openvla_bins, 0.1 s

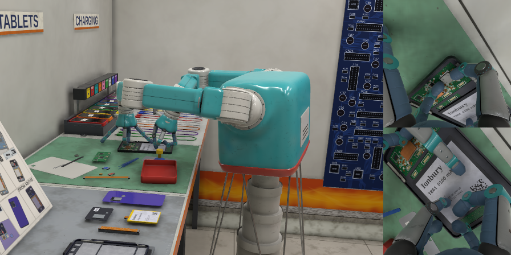R -130 70 1638, -41 88 24, 91 41 7, 6, tips 0 -1 123, 19 0 91, 0 19 91, -19 0 91. L -252 66 1691, -1 97 25, 3 -25 97, 17, tips 0 15 111, 96 0 109, 0 -16 111, -96 0 108. Base. Camera 1303, 4 -97 -25

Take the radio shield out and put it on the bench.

128 128 128 128 128 128 19 128 128 128 128 128 128 128 128 128 128 128 128 128 128 128 128 128 128 18 128 128 128 128 128 128 128 129 128 128 128 128 128 128 128
